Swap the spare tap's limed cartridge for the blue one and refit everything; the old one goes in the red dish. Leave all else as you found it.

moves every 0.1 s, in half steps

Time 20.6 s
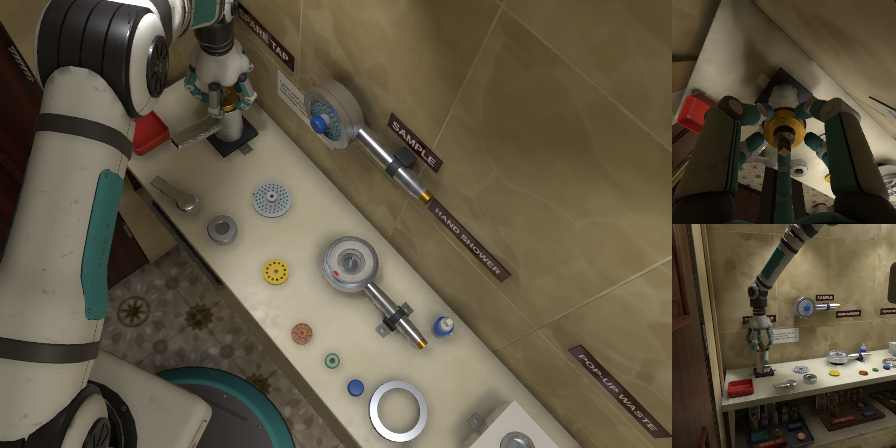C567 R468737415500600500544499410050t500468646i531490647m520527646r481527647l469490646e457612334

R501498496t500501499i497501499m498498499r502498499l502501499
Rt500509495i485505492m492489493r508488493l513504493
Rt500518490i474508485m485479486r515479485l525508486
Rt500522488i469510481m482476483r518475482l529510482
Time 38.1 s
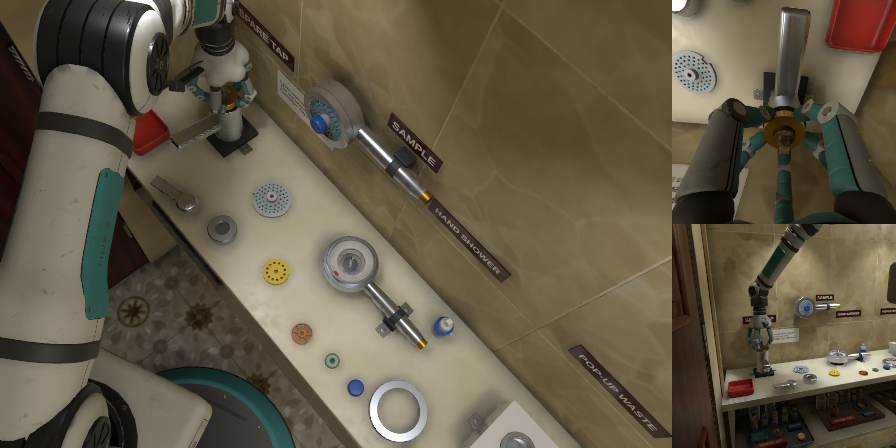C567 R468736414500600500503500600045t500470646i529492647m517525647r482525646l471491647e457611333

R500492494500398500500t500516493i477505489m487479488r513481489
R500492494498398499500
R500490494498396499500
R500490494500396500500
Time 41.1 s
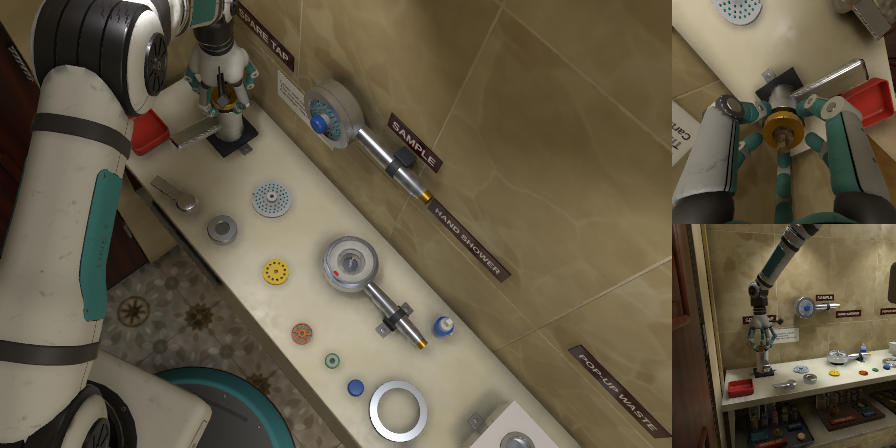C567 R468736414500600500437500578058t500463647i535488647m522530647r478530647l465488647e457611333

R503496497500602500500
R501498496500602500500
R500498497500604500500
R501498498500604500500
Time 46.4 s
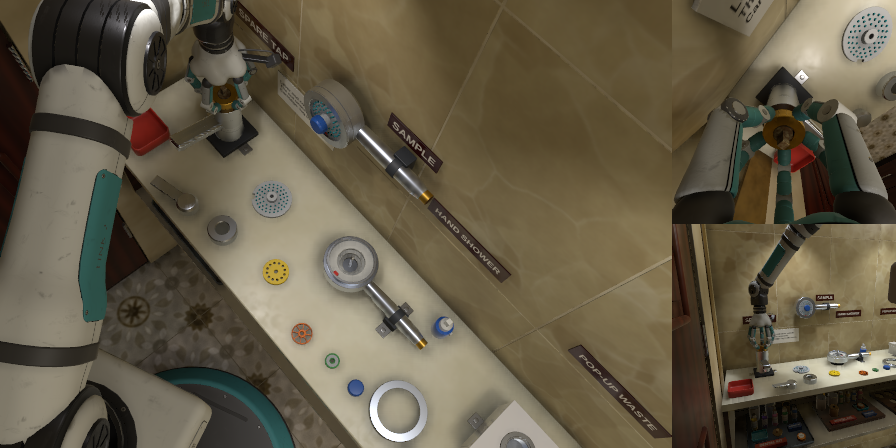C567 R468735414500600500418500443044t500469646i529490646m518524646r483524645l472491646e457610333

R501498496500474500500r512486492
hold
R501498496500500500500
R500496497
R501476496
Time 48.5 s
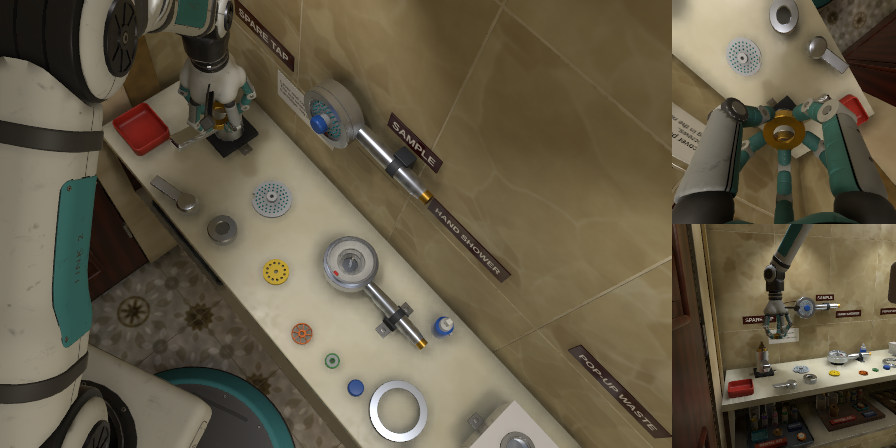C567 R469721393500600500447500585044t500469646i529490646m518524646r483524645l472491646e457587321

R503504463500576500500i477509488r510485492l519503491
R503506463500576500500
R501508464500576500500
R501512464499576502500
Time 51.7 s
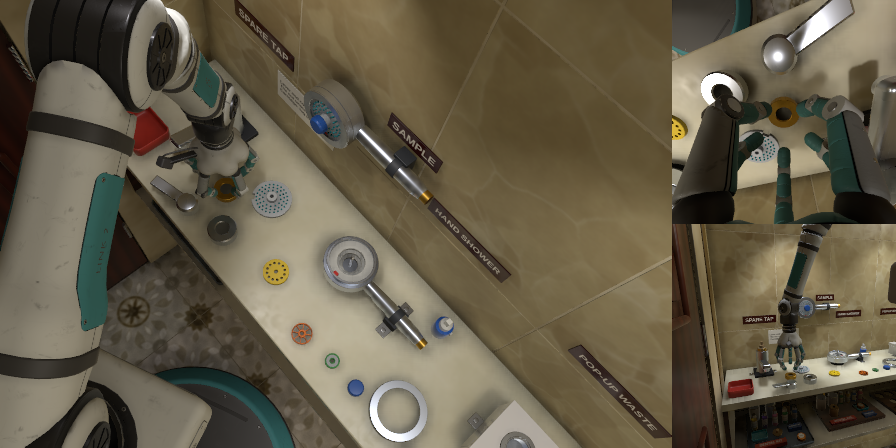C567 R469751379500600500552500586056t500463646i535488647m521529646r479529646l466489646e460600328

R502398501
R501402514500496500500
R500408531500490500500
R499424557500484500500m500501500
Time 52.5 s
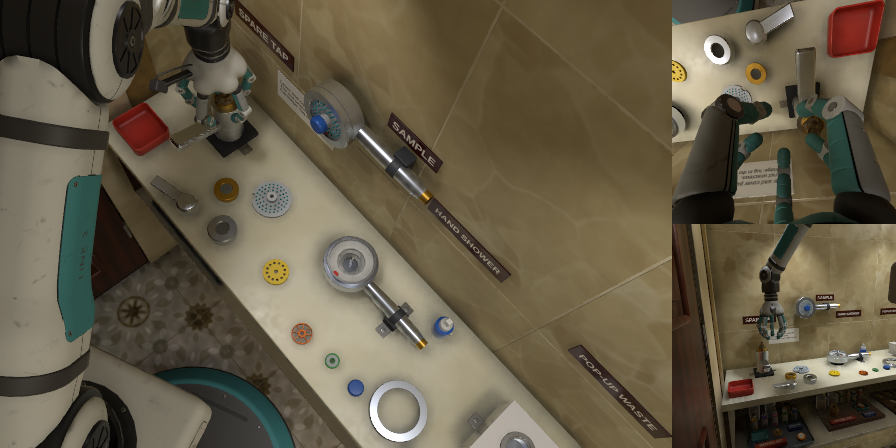C567 R468721401500600499533501594057t500463646i535488647m522530646r479529646l465489646e457592324

R499488575503480500500
R500504550503486500500
R501516524
R499514507500498500500
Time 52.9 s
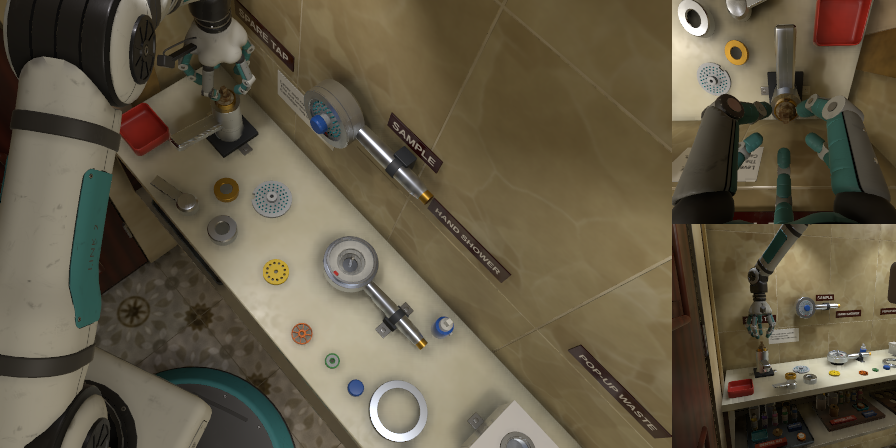C567 R468722414500600500523500597057t500463646i535489647m522530646r479529646l465489646e456602330

R500502500
hold
hold
R503522497t500501500i498500500m500499500l501500500
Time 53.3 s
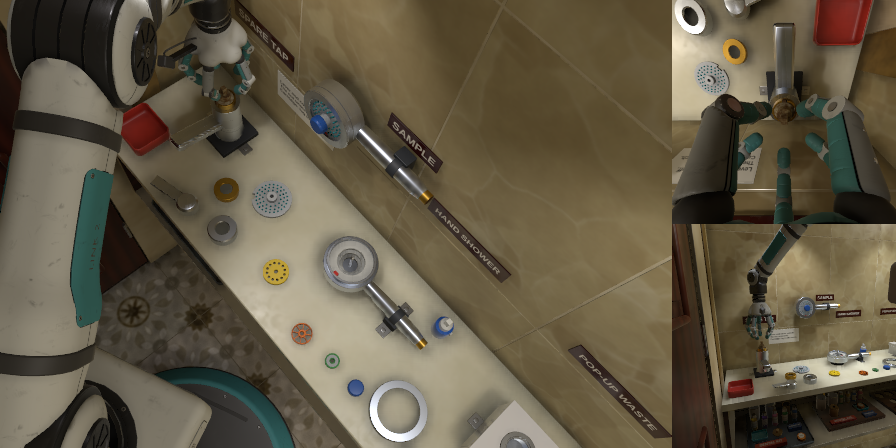C567 R468722414500600500523500597057t500463646i535489647m522530646r479529646l465489646e456602330

R501546498t500505500i495502500m498496500r502497500l504501500
R501552498t500508500i492503500m496494500r505494500l507502500
R501542498t500510500i490503500m494492500r506492500l510503500
R503524497t500511500i489503500m493491500r507491500l511503500
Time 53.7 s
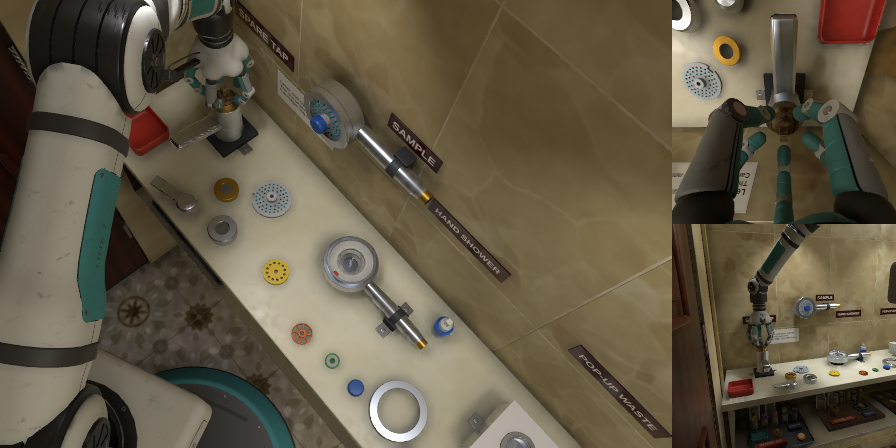C567 R468733414500600499523501597044t500471647i528491647m518525646r482525646l471491646e457609333

R501506498t500511500i489503500m493491500r507491500l511504500
Rt500511500i489504500m493491500r507491500l511504500
Rt500511500i489504500m493491500r507491500l511504500
Rt500499500i494502500m494492500r504493500l505502500
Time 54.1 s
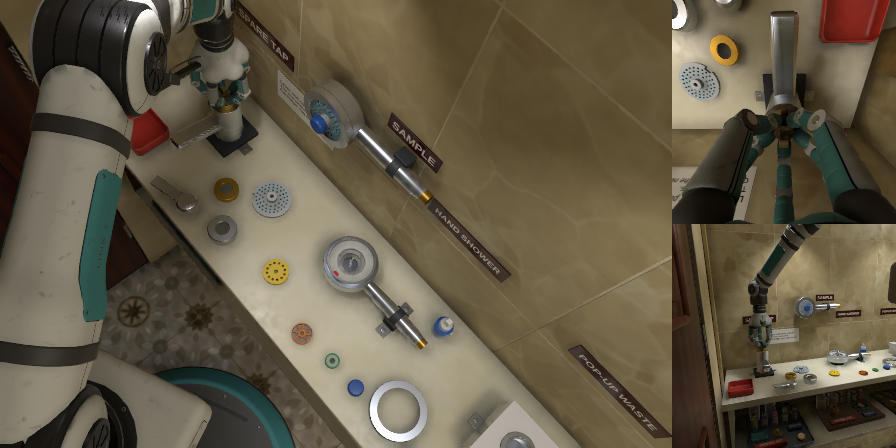C567 R468734414500600500523500597021t500483648i517494648m511515647r489515647l483495648e457610333

Rt500505497i493502496m497496497r503495497l505502497
Rt500513492i483505489m491488490r509487490l516505490
R501500496t500520488i475509482m486481483r514481483l524508483
Rt500521487i473509480m485479482r516479482l526509481
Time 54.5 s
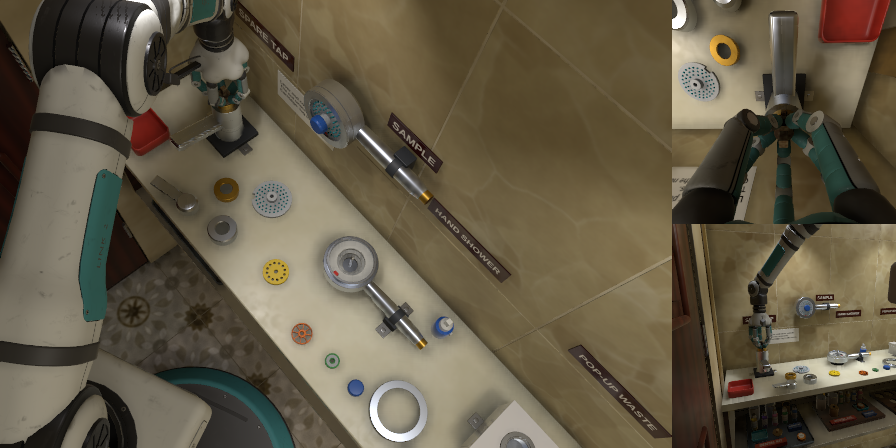C567 R468734414500600500523500597018t500483647i516494647m510514647r490514647l483495647e457610333

Rt500520488l526508482
Ri474508481
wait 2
R501492498
R501478498
R501462498
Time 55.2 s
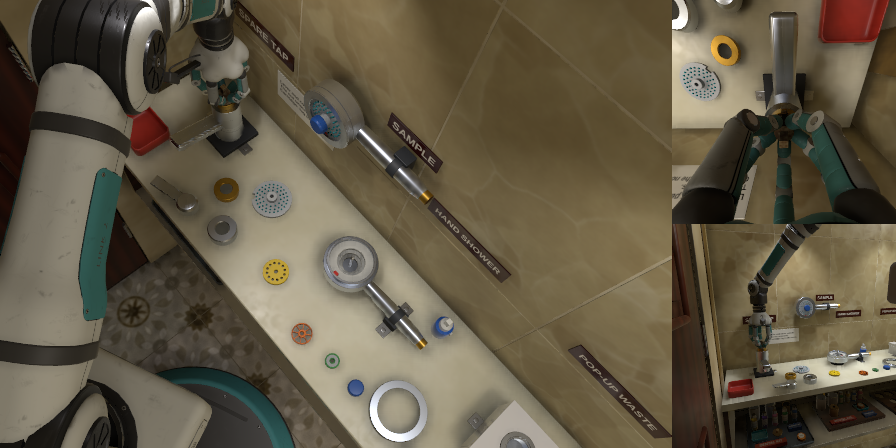C567 R468732414500600500523500597018t500484646i516495647m510514646r490514646l484495647e457609333

R501450496
R501448496
R500438497
R496436499
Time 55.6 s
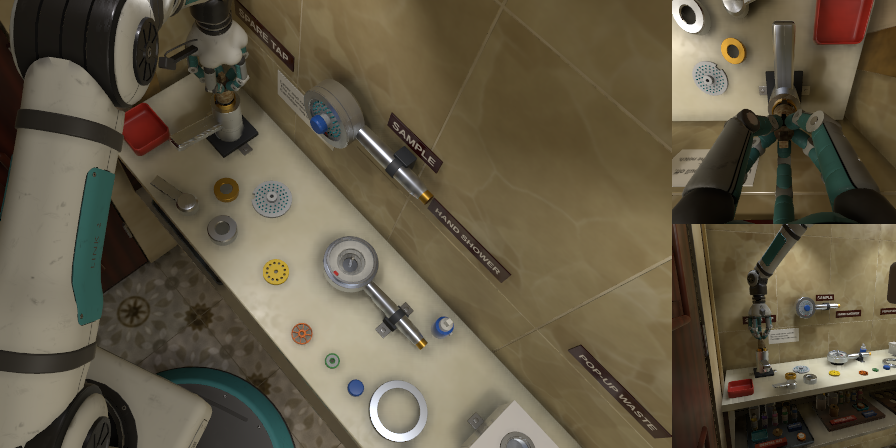C567 R468721415500600500523500597017t500484646i516495647m510514646r490514646l484495646e456603330

R474448494500504500500
R448482490500510500500
R420504490500518500500
R401512487500522500500
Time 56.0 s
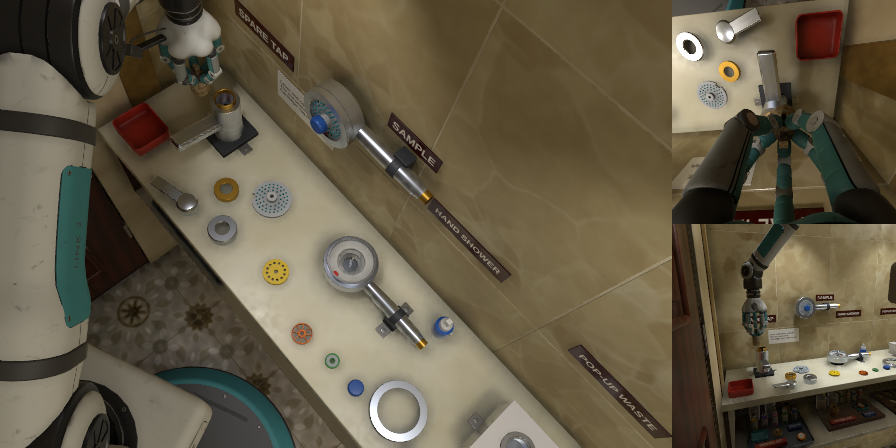C567 R454718413500600500532500595017t500484646i516495647m510514646r490514646l484495646e451598328

R392510485500522500500
R392514485499522502500
R401532487499520502500
R415554489500518500500i474509482m486479483r515478482l526507482
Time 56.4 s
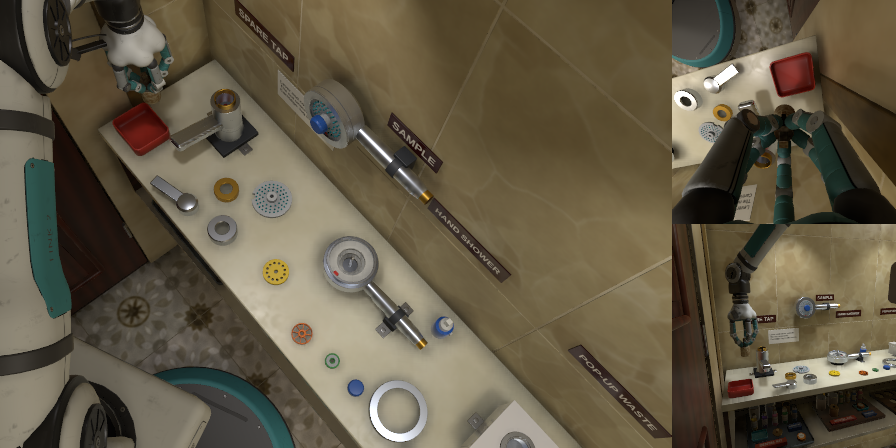C567 R431724411501600499547500588017t500484646i516495647m510514646r490514646l484495646e440599329

R440576491502512501500
R465590494502508501500
R487580497
R498556496
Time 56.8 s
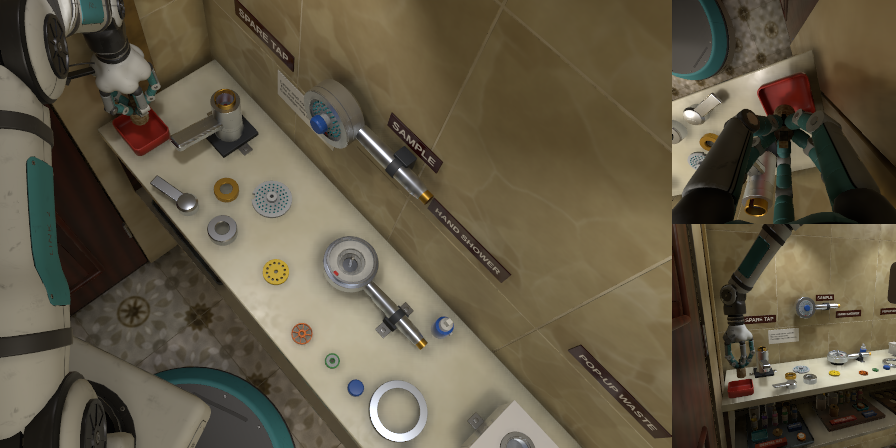C567 R424742410500600499552500586017t500484646i516495647m510514646r490514646l484495646e434611333

R501528496
hold
R501496498
hold
hold
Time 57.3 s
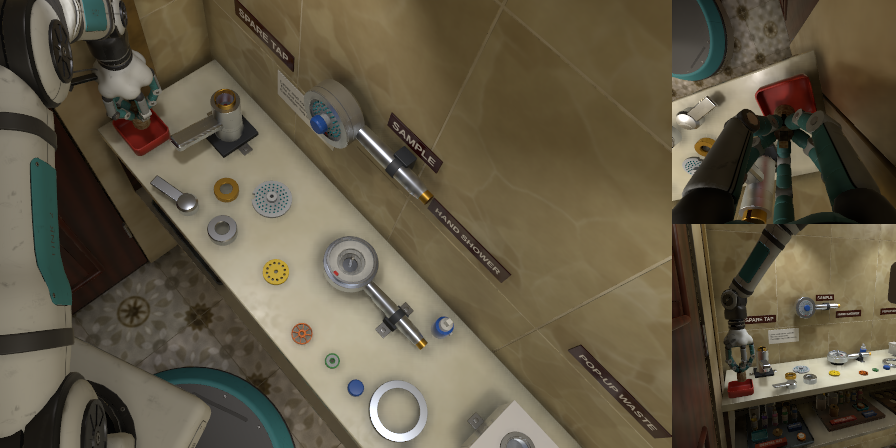C567 R424744410500600500552500586017t500484646i516495647m510514646r490514646l484495646e434613334

hold
R501516498
R500534497
R501538496
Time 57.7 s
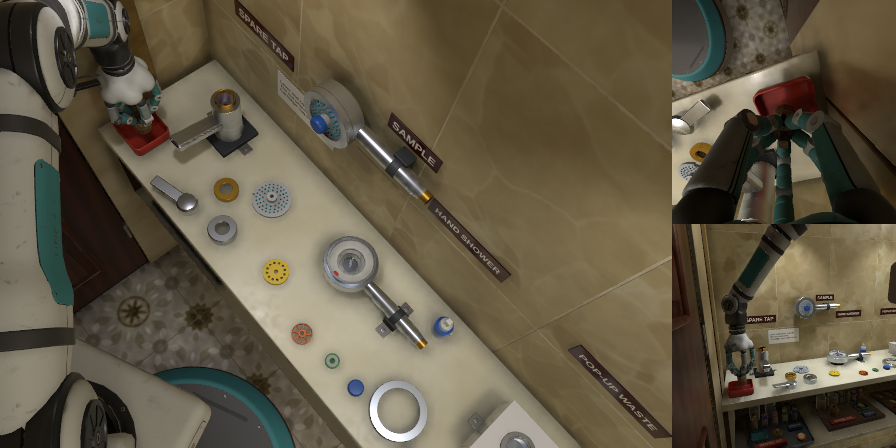C567 R424750410500600500552500586017t500484646i516495647m510514646r490514646l484495646e434617335

R501530498
R503526497
R501518498t500519489i474508482l526506482
R500508497
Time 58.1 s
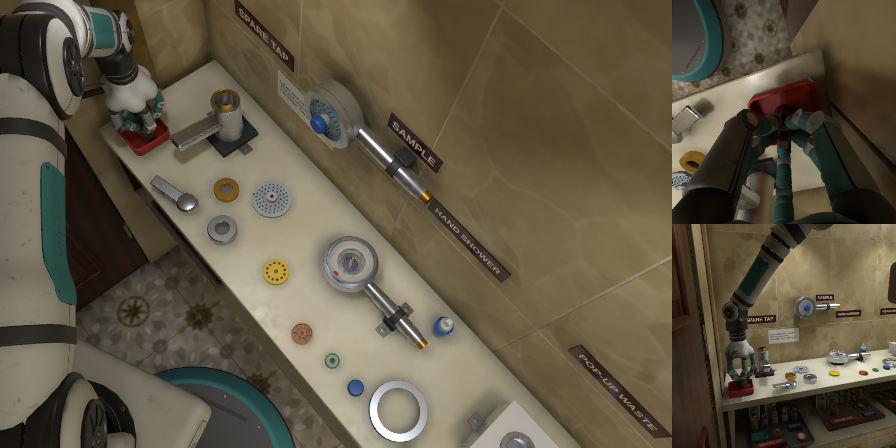C567 R425755410500600500552500586017t500484646i516494647m510514646r490514646l484495646e434622336

R500500497
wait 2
R501500496t500510495i486505492m492489493r508488492l514503492
R501502496t500499500i499500500m500499500r500499500l501500500
Ri501500500m500501500r500501500l499500500
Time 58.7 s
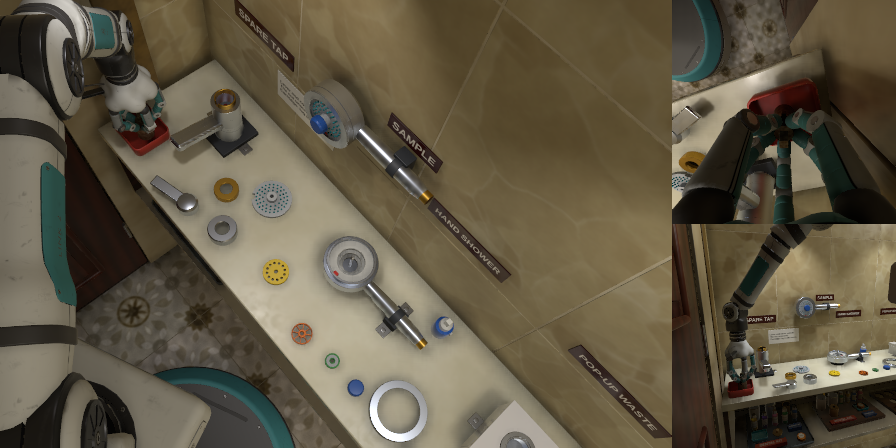C567 R424755410500600500552500586020t500482647i517494647m511515647r489515647l483494647e434622336

hold
R501502496t500500499i500500499m500500499r500500499l500500499
Rt500499499i500500499l499500499
Rt500495500i504498500m503503500r497503500l496498500
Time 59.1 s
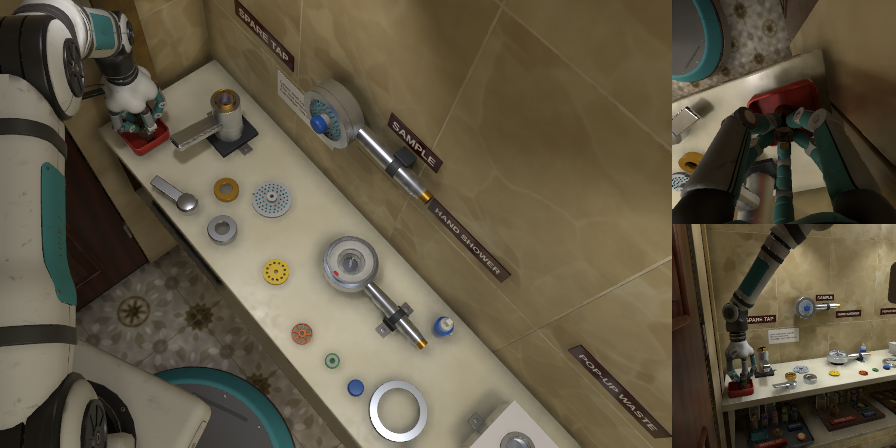C567 R424755410500600500552500586023t500481646i518494647m511516646r489516646l482494646e434622336

R501494496t500490500i509497499m506507500r494507500l491497500
R501470498t500489500i512496499m507510500r493510500l490496500
R501442498t500490500i512497500m507510500r493510500l489497500
R501414498t500493500l492498500
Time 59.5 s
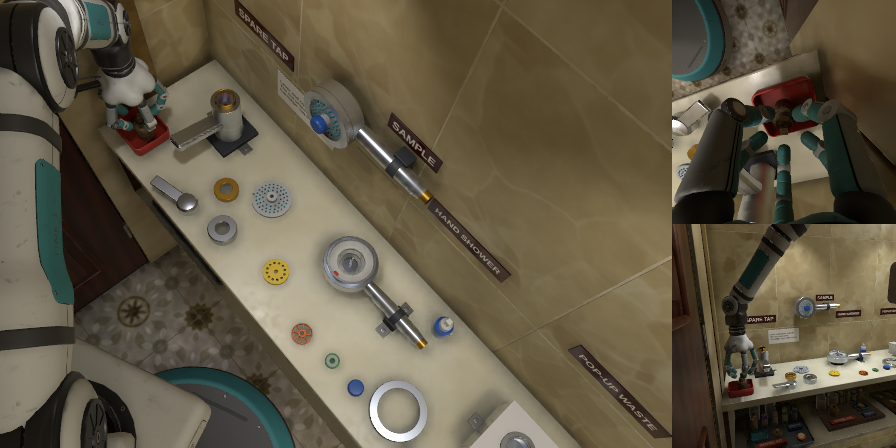C567 R425747410500600500552500586048t500468646i530490646m519526646r481526646l470490646e434617335

R504398495
R516394485500496500500r499501500
R533404470502494501500
R557432454508490499500
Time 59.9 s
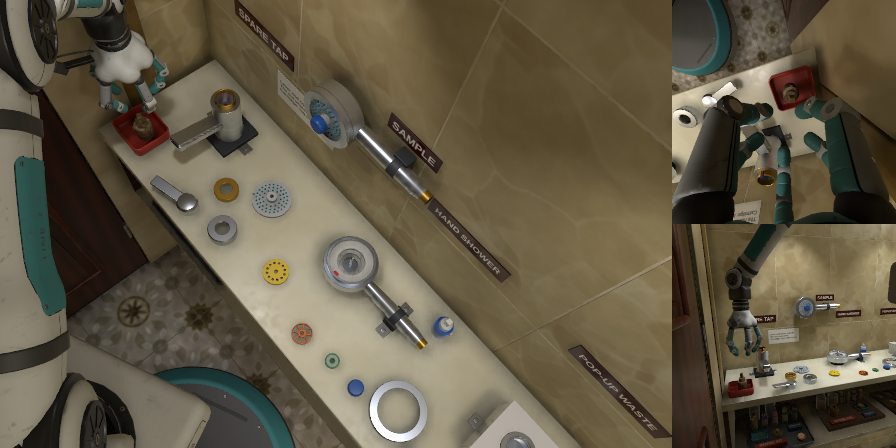C567 R430726406500600502549498587053t500466646i533490647m520528646r480528646l467490646e437599329

R577462440514486499500
R585484430520484498500
R586494429523484498500
R588498427521484494500
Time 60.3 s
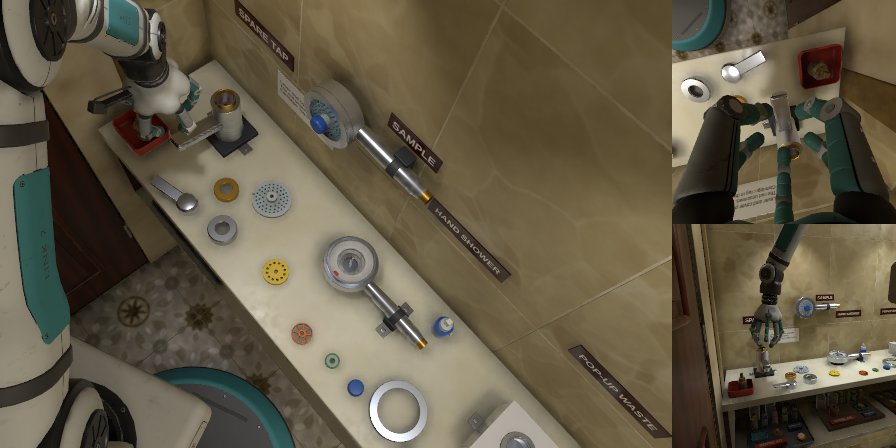C567 R448723392500598518538484591053t500466646i533490647m520528646r480528646l467490646e446582318

R588498427515484492500
R586498429508484491500
R587498432502484491500
R587498432496484492500
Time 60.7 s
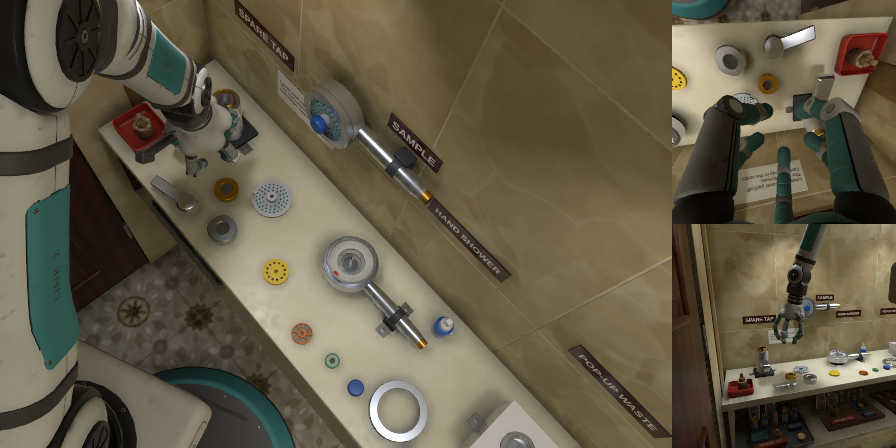C567 R467723377504597523525477594053t500466646i533490647m520528646r480528646l467490646e455575311

R588498430492484494500
R588500430491484492500
R588500430491484492500
R587498432492486494500
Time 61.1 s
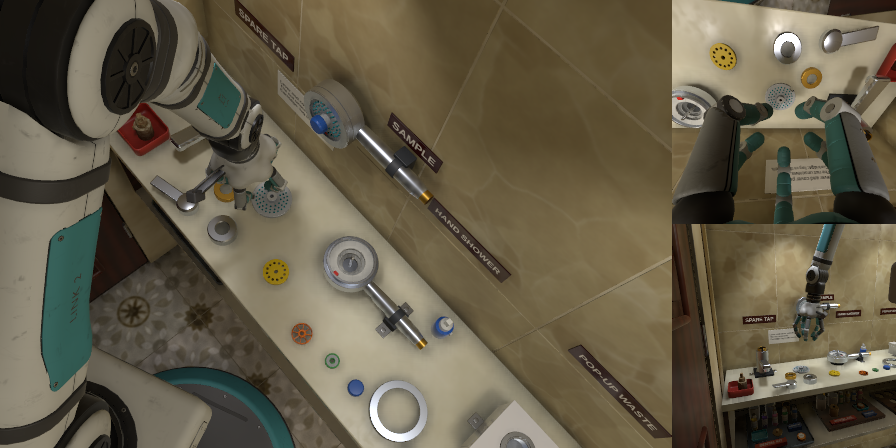C567 R487723362506598518512482598053t500466646i533490647m520528646r480528646l467490646e464572305

R587500432492486494500
R588500430492484494500
R588500430494484495500
R588502430495484493500
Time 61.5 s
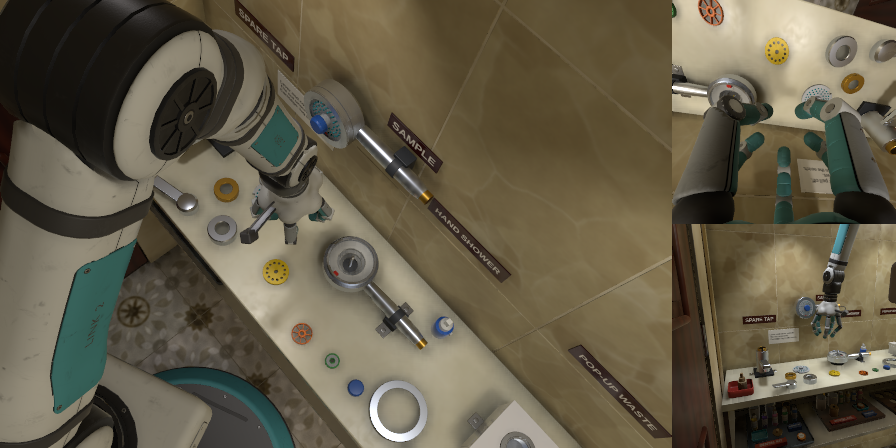C567 R506723347508599514500486599053t500466646i533490647m520528646r480528646l467490646e474571299

R588502430495484493500
R587502432494484495500
R587502432494484495500
R587504432495484493500
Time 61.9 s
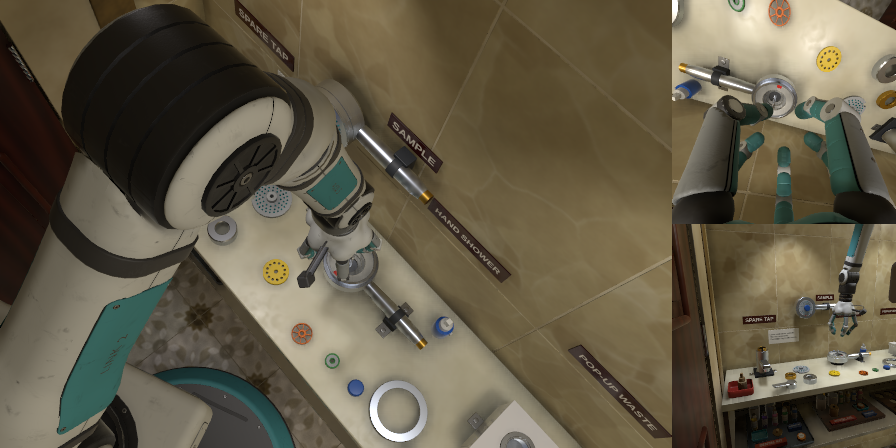C567 R525724332510599512487490599053t500466646i533490647m520528646r480528646l467490646e485572292

R587504432496484492500
R587504432496484492500
R585504430496484492500
R585504430498484490500
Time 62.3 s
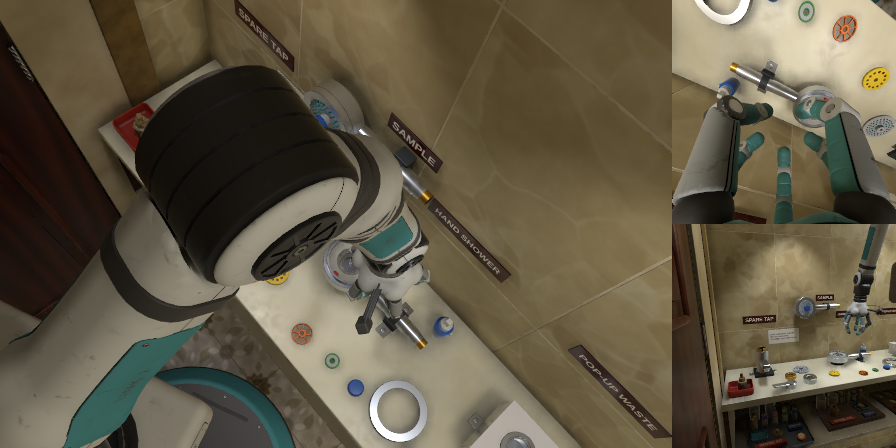C567 R544726317514598511474493596053t500466646i533490647m520528646r480528646l467490646e494574284

R587504432501484490500
R587510435501486493500
R586522442502486494500
R577548465503488497500
